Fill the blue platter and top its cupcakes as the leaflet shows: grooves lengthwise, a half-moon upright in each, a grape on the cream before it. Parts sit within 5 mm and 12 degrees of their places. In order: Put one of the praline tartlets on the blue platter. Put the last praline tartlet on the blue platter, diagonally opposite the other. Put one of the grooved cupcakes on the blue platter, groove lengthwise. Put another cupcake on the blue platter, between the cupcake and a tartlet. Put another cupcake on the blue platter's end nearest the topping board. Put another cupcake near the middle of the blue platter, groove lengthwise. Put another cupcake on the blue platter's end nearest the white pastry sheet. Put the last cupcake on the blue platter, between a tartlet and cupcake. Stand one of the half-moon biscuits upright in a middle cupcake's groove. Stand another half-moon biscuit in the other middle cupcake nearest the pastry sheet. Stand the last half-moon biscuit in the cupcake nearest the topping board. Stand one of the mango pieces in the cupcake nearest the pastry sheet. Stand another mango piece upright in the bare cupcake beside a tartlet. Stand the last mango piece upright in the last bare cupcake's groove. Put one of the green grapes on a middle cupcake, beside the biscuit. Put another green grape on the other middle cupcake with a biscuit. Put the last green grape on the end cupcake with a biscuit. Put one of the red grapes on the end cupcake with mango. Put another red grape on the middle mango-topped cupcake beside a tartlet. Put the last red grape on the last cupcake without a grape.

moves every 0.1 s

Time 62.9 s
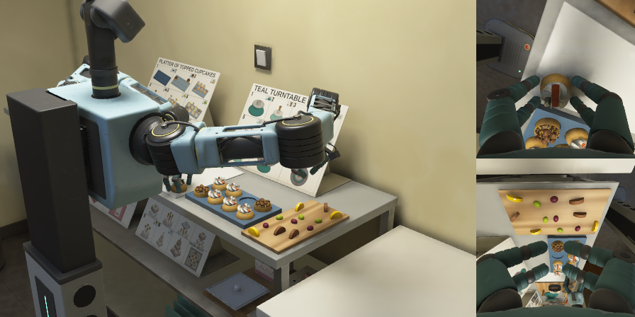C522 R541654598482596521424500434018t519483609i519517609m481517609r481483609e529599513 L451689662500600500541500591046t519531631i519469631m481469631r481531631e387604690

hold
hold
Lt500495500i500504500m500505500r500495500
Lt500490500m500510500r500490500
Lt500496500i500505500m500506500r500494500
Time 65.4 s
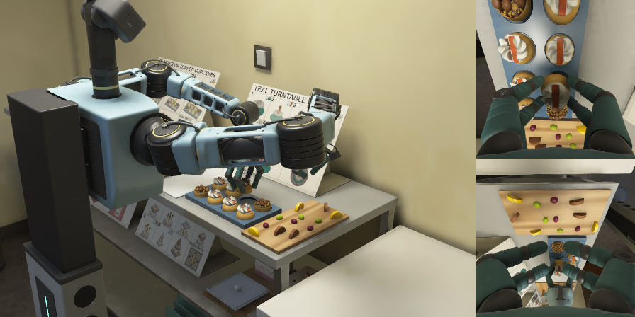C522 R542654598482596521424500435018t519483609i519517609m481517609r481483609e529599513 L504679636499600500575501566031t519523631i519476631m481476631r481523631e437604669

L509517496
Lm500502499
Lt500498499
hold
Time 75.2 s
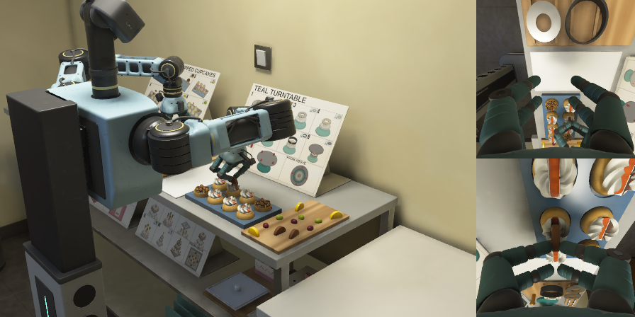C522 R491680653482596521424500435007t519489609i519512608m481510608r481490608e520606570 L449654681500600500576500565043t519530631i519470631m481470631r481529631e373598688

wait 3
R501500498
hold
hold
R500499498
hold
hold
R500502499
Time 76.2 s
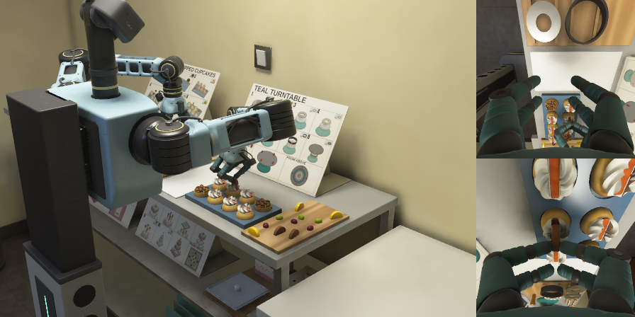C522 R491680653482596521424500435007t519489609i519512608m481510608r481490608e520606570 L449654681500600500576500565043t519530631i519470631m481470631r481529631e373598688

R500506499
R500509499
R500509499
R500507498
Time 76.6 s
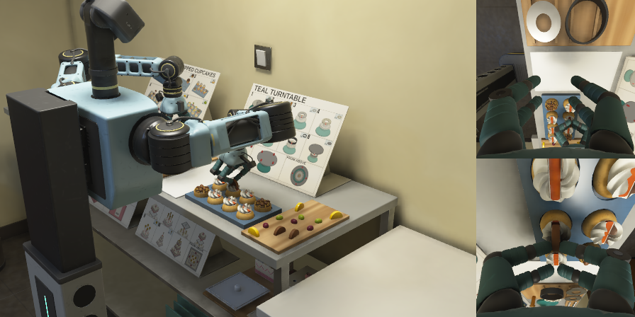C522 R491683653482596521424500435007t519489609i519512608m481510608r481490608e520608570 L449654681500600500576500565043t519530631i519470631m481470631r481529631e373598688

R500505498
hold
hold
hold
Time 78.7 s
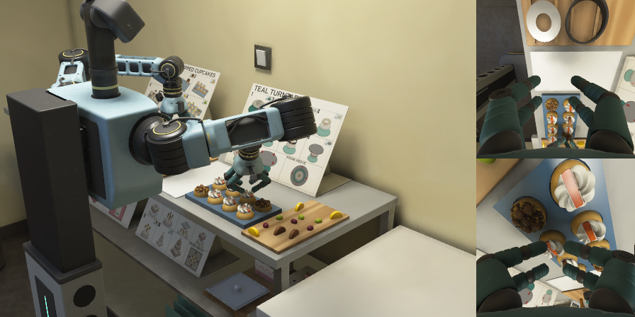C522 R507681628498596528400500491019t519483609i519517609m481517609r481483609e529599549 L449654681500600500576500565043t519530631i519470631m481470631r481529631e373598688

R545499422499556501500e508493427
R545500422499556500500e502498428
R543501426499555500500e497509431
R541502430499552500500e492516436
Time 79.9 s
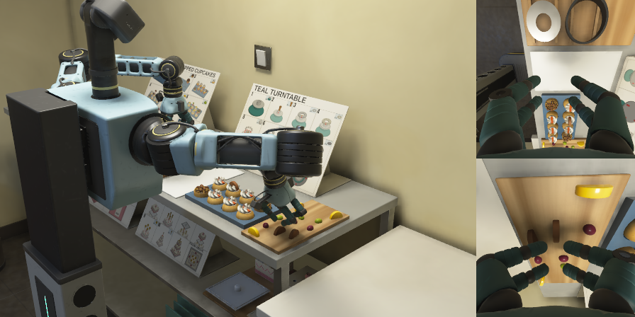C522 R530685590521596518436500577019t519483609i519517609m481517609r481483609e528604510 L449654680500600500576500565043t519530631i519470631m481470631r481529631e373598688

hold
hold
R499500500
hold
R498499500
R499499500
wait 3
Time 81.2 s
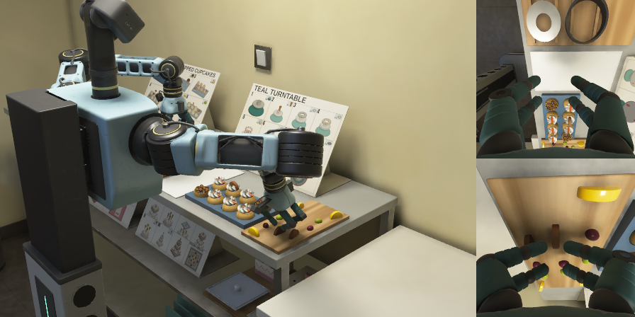C522 R530689591521596518436500577019t519483609i519517609m481517609r481483609e529605511 L449654681500600500576500565043t519530631i519470631m481470631r481529631e373598688

R499508500
hold
R499501499
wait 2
Rt500505500i500495500m500495500r500505500
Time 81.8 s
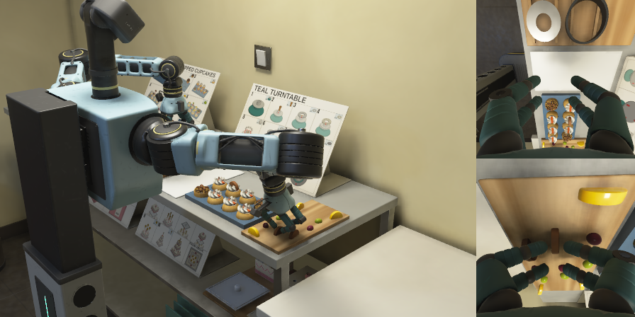C522 R530691591521596518436500577019t519483609i519517609m481517609r481483609e529606512 L449654680500600500576500565043t519530631i519470631m481470631r481529631e373598688

hold
Rt500505500m500495500r500505500
Rt500501500i500499500m500499500r500501500
Rt500501499i500498499m500498499r500502499
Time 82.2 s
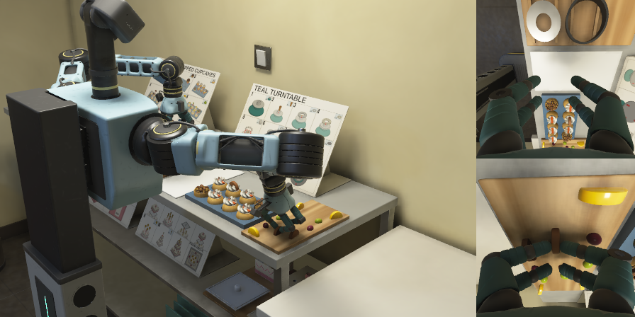C522 R530691591521596518436500577009t519488609i519513609m481512609r481488609e529606512 L449654681500600500576500565043t519530631i519470631m481470631r481529631e373598688

Rt500502500i500497500m500498500r500502500
Rt500501500i500498499m500498499r500502499
hold
R499495500t500501499m500499499r500501499
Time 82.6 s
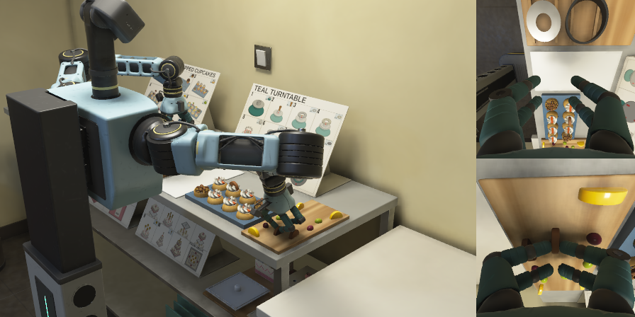C522 R530691591521596518436500577007t519488609i519512608m481511608r481489608e529606512 L449654681500600500576500565043t519530631i519470631m481470631r481529631e373598688

R498486501500499500500
R491476507500493500500m500499500r500501500
R479470518500482500500t500501500
R465473533500469500500
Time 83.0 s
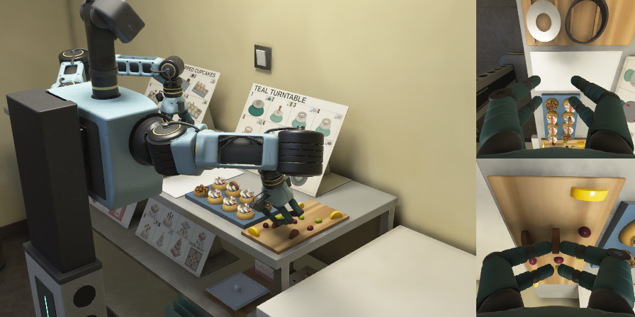C522 R528685593520596519430500572007t519489608i519512608m481510608r481490608e529604512 L449654680500600500576500565043t519530631i519470631m481470631r481529631e373598688

R452483545500457500500e508486542
R444492554500449500500i500498499e507488558
R439497558500445500500
R437499559500444500500
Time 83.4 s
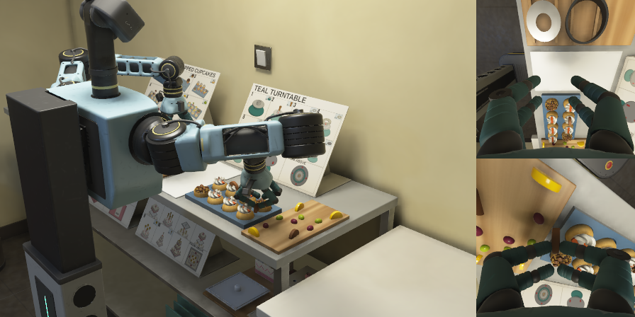C522 R511681610508596526404501527006t519489609i519512608m481510608r481490608e531600528 L449654681500600500576500565043t519530631i519470631m481470631r481529631e373598688

R437499559501443501500
R437499559501444501500
R438499558501445501500e482507571
R445499551501451501500
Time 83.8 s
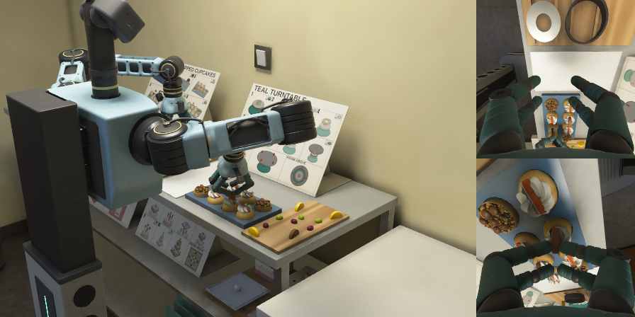C522 R491681629491597525406500465006t519489609i519511608m481510608r481490608e529601552 L449654681500600500576500565043t519530631i519470631m481470631r481529631e373598688

R457499540501462501500
R471499526502475501500
R484499513502487501500
hold
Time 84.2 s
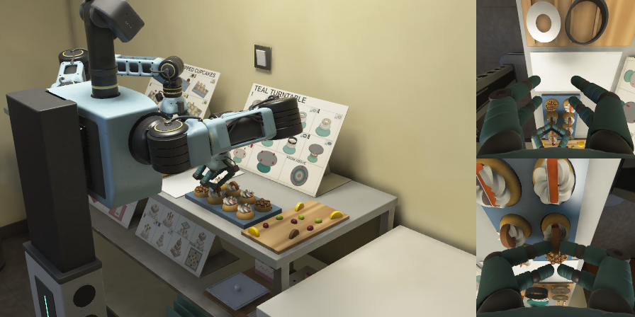C522 R479680640482596520424500435006t519489609i519511608m481510608r481490608e523604565 L449654681500600500576500565043t519530631i519470631m481470631r481529631e373598688

hold
R500500499
hold
hold
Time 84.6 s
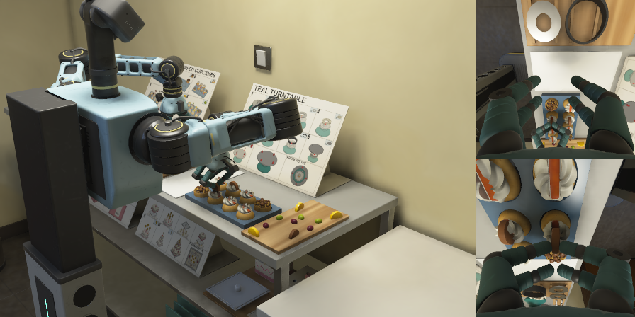C522 R478680641482596521425500433006t519489609i519511608m481510608r481490608e523604565 L449654681500600500576500565043t519530631i519470631m481470631r481529631e373598688

hold
R501500498
hold
R501500498
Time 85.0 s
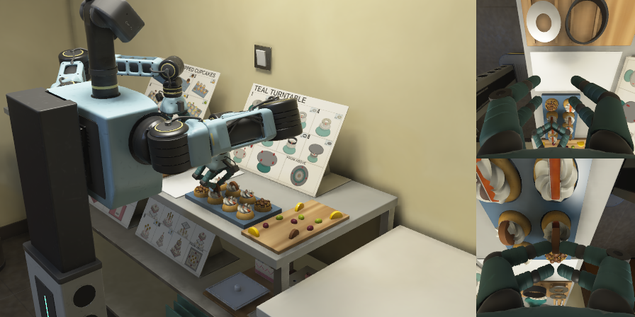C522 R479681641482596521425500434006t519489609i519511608m481510608r481490608e523604565 L449654681500600500576500565043t519530631i519470631m481470631r481529631e373598688

hold
Rt500502499i500499500
hold
hold
R499502498500499500500
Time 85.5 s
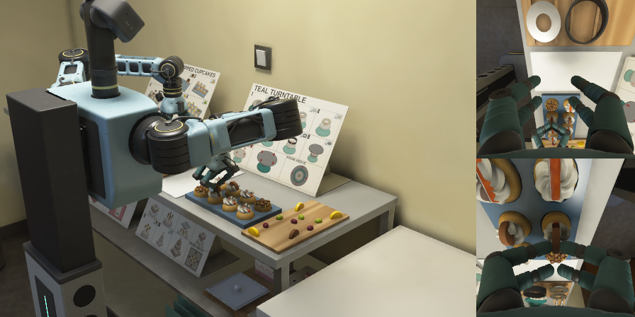C522 R479681640482596521425500434006t519490609i519512609m481510608r481490608e523604565 L449654681500600500576500565043t519530631i519470631m481470631r481529631e373598688

R499506498
R499508498
R500509499500499500500
R500507499
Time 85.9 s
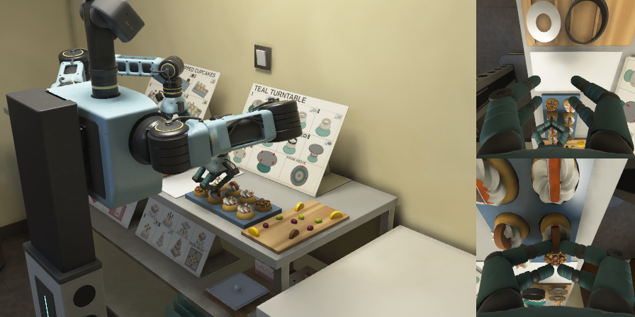C522 R479683640481596520426500433006t519490609i519512609m481510608r481490608e523606565 L449654681500600500576500565043t519530631i519470631m481470631r481529631e373598688

R500505499
hold
hold
hold
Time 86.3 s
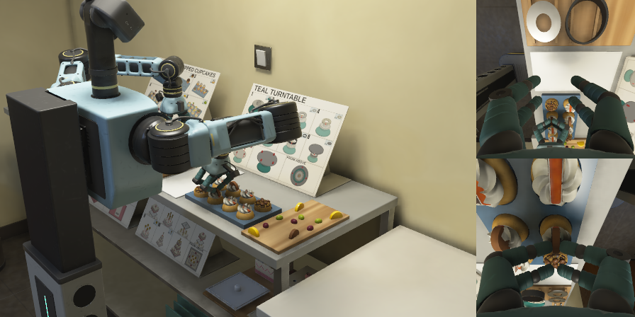C522 R479684640481596520426500432006t519490609i519512609m481510608r481490608e523606565 L449654681500600500576500565043t519530631i519470631m481470631r481529631e373598688

Rt500501500i500499500
Rt500501500i500500499
Rt500498500i500502500m500502500r500498500
Rt500495500i500505500m500505500r500495500
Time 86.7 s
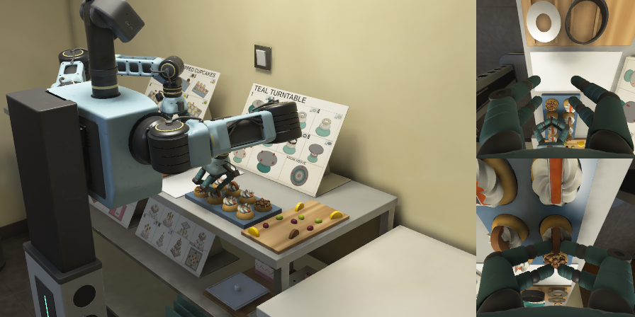C522 R479684640481596520426500432008t519489609i519513609m481511608r481490608e523606565 L449654681500600500576500565043t519530631i519470631m481470631r481529631e373598688

Rt500493500i500506500m500507500r500493500
Ri500506500m500506501r500494501
Rt500496500
Ri500501500
R501497497500501500500
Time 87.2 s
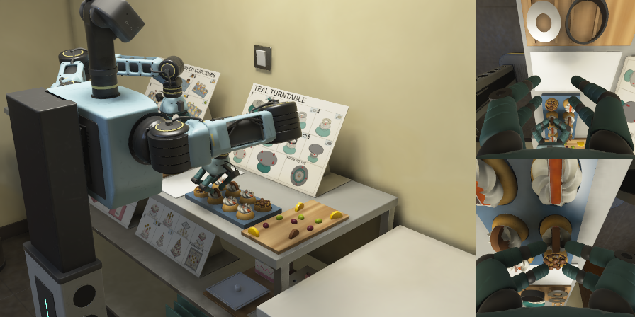C522 R479684640481596520426500432021t519482609i519519609m481517609r481483609e523606565 L449654681500600500576500565043t519530631i519470631m481470631r481529631e373598688

R504491495500503500500
R514488487500509500500t500501500i500499500
R528490474500519500500e514485468
R542494461500528500500
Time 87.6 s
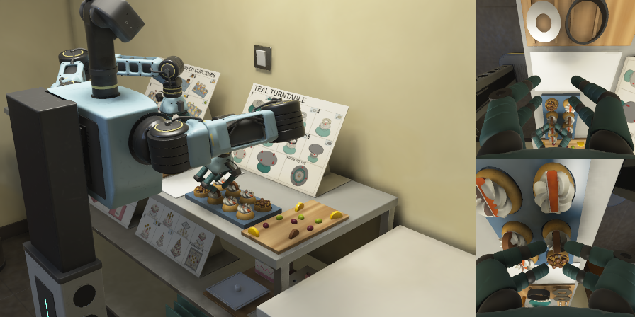C522 R482681637483596522420500439020t519482609i519518609m481517609r481483609e525604561 L449654681500600500576500565043t519530631i519470631m481470631r481529631e373598688

R552497451500536500500
R558499446500540500500
R561500444500542500500
R562500444500543500500e505498432
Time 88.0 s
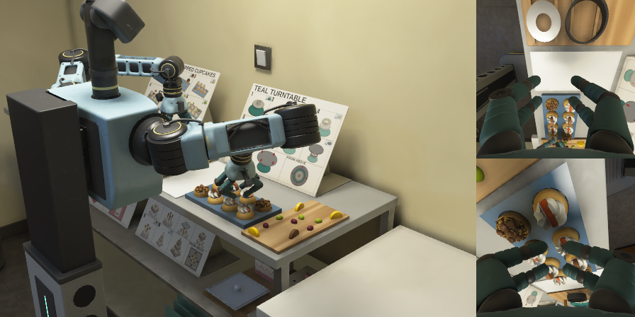C522 R501681621494596528402500478019t519482609i519518609m481517609r481483609e531601539 L449654681500600500576500565043t519530631i519470631m481470631r481529631e373598688

R562500444499543500500e500499432
R562500444499543500500e495501435
R562500444499543500500
R560501446499542500500
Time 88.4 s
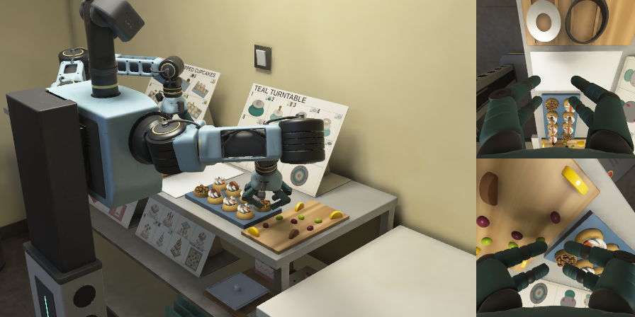C522 R522681603507596528403499526019t519482609i519518609m481517609r481483609e530601517 L449654681500600500576500565043t519530631i519470631m481470631r481529631e373597688

R555503450499539500500
R544507460499531500500
R529513473499521499500
R516514485499512499500
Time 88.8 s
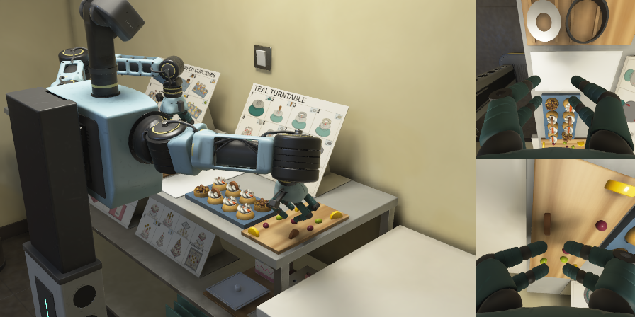C522 R537683589516596523420499560019t519482609i519518609m481517609r481483609e526604504 L449654680500600500576500565043t519530631i519470631m481470631r481529631e373597688

R507510493
hold
hold
hold
hold
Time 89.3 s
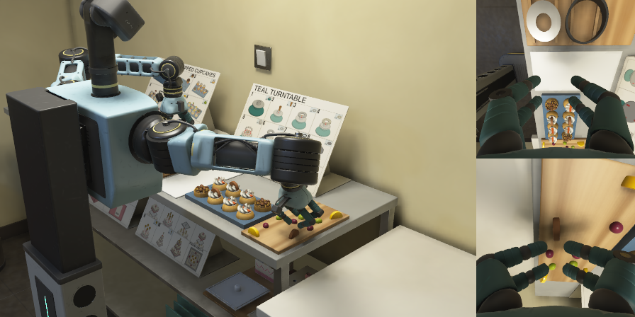C522 R539685587517596521423500564019t519482609i519518609m481517609r481483609e526605504 L449654680500600500576500565043t519530631i519470631m481470631r481529631e373597688

hold
hold
R498499501
hold
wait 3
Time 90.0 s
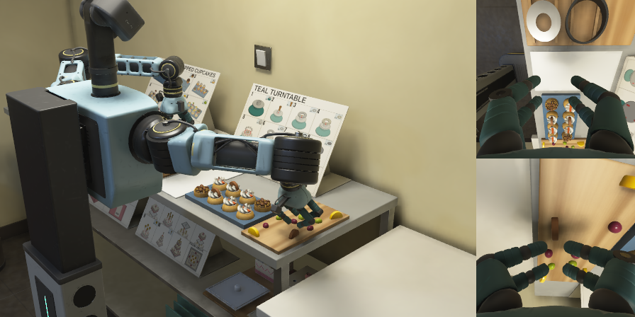C522 R539685588518596521423500564019t519482609i519518609m481517609r481483609e526605504 L449654680500600500576500565043t519530631i519470631m481470631r481529631e373597688

R499507499500498500500
R499513499500497500500
R499516500
R499514500
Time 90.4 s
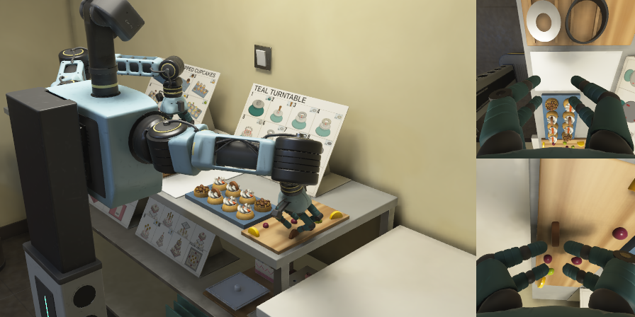C522 R539689588517596522421500562019t519482609i519518609m481517609r481483609e526606505 L449654680500600500576500565043t519530631i519470631m481470631r481529631e373597688

hold
R499504499
hold
hold
hold
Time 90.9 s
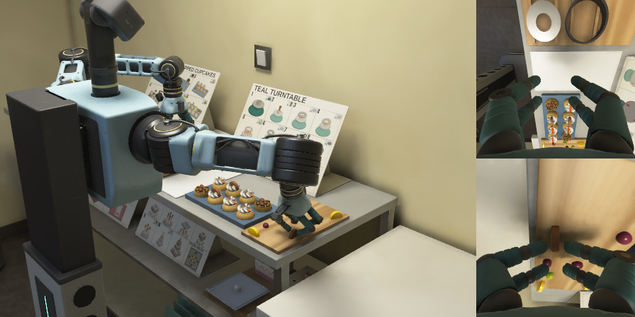C522 R539691588517596522421500561019t519482609i519518609m481517609r481483609e527607506 L449654680500600500576500565043t519530631i519470631m481470631r481529631e373597688

Rt500505500i500495500m500495500r500505500
hold
Rt500505500m500495500
Rt500504500i500495500m500496500r500504500
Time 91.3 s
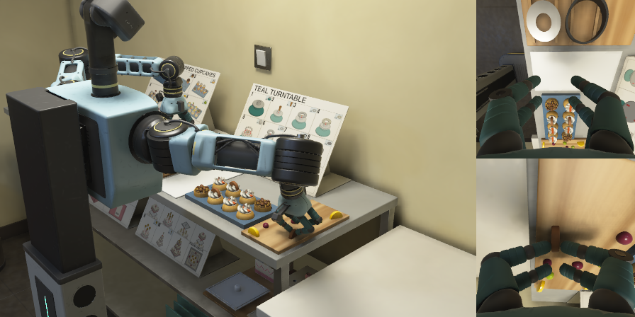C522 R539691588517596522421500561010t519487609i519514609m481513609r481487609e527607506 L449654680500600500576500565043t519530631i519470631m481470631r481529631e373597688

Rt500501499i500498499m500498499r500502499
Rt500502500i500500501m500498500r500502500
Rt500501499i500499499m500499499r500501499
hold
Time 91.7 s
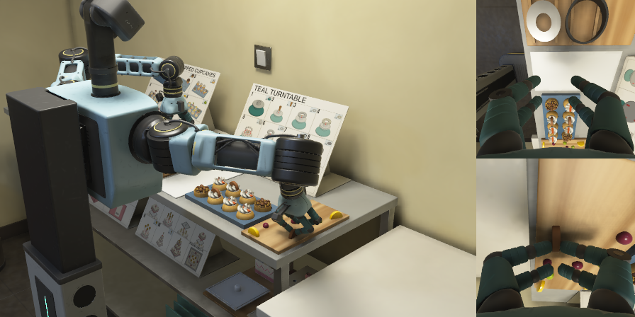C522 R539691588517596522421500561007t519489608i519512609m481510608r481489608e527607506 L449654680500600500576500565043t519530631i519470631m481470631r481529631e373597688

R499498500t500501500i500498499m500499500r500501500
R499491500500499500500m500499500r500501500
R496482502500497500500
R487473509500487500500i500498499
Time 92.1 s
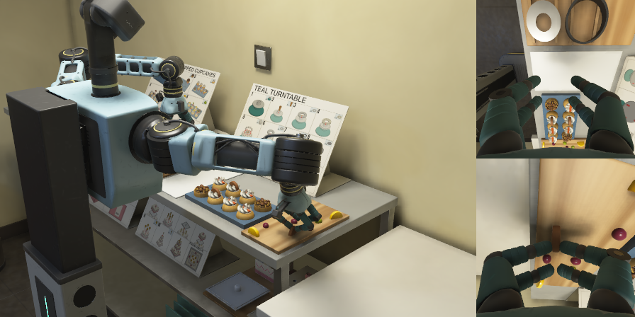C522 R538688588516596522420500560006t519489609i519512609m481509608r481490608e526606505 L449654680500600500576500565043t519530631i519470631m481470631r481529631e373597688

R475470517500475500500
R461476528500460500500
R450487536500449500500
R443495541500442500500
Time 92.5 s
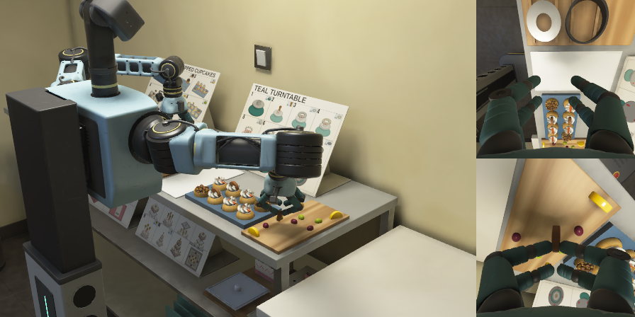C522 R526681597506596527402500519006t519489609i519512609m481509608r481490608e528604509 L449654680500600500576500565043t519530631i519470631m481470631r481529631e373597688

R440499543500439500500
R440499543501439500500e510496555
R443499540501442501500e506497558
R453499533501453501500
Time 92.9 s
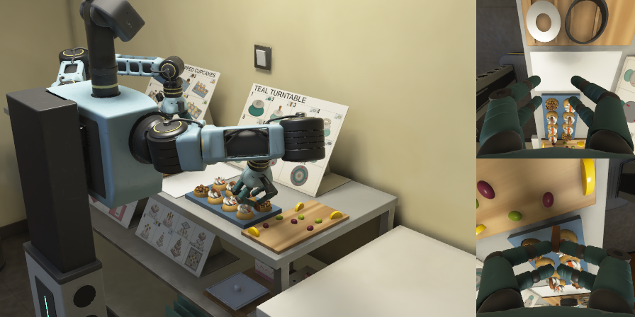C522 R507681612488596524412500453006t519489609i519512609m481509608r481491608e532602526 L449654681500600500576500565043t519530631i519470631m481470631r481529631e373597688

R465499524501466501500
R480499513501480501500
hold
hold
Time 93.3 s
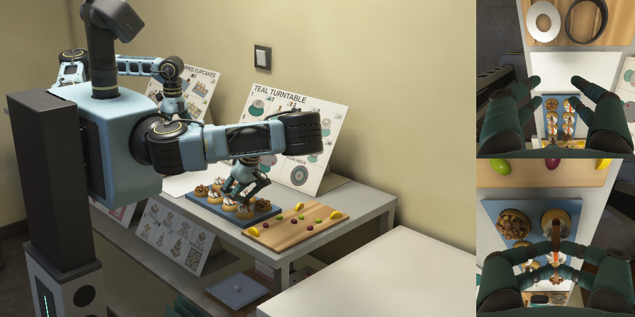C522 R500680616482596521425500434006t519489609i519512609m481509608r481491608e532603535 L449654681500600500576500564043t519530631i519470631m481470631r481529631e373598688

R499500499
hold
hold
R499503499
R499506499
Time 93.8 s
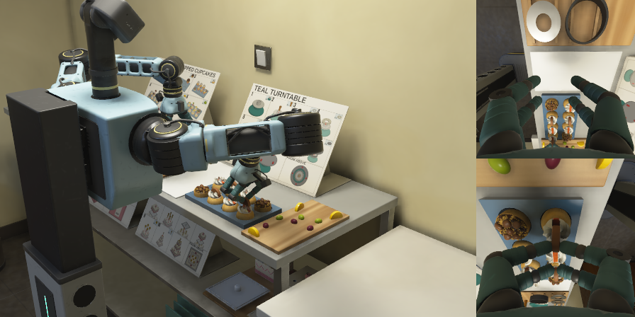C522 R500681616481596521425500434006t519489609i519512609m481509608r481491608e532603536 L449654681500600500576500565043t519530631i519470631m481470631r481529631e373598688

R499509499
R500510499
R500508499
R500506499
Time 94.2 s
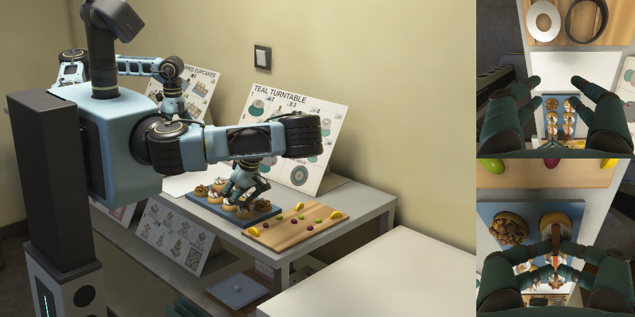C522 R500684616481596521425500434006t519489609i519512609m481509608r481491608e532605536 L449654681500600500576500565043t519530631i519470631m481470631r481529631e373598688

hold
hold
hold
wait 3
Ri500499500
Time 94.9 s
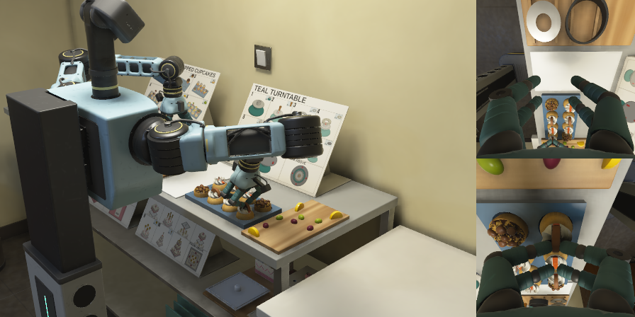C522 R500685616482596521425500434006t519489609i519512609m481509608r481491608e532605536 L449654681500600500576500565043t519530631i519470631m481470631r481529631e373598688

Rt500500499i500501500
Rt500498500i500502500m500502500r500498500
Rt500495500i500504500m500505500r500495500
Rt500493500i500506500m500507500r500493500
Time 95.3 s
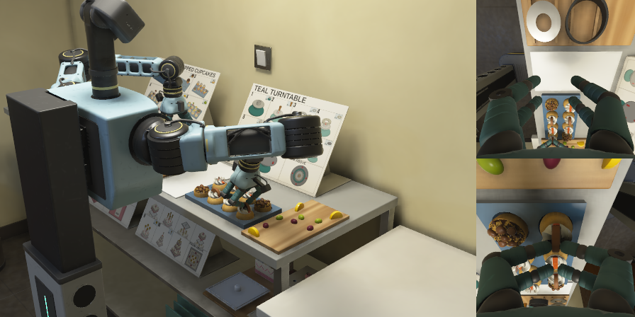C522 R500685616482596521425500434010t519487609i519514609m481511608r481489608e532605536 L449654681500600500576500565043t519530631i519470631m481470631r481529631e373598688

Rt500494500i500506500
Rt500496500i500505500m500504501r500496501
hold
R500496497t500499501
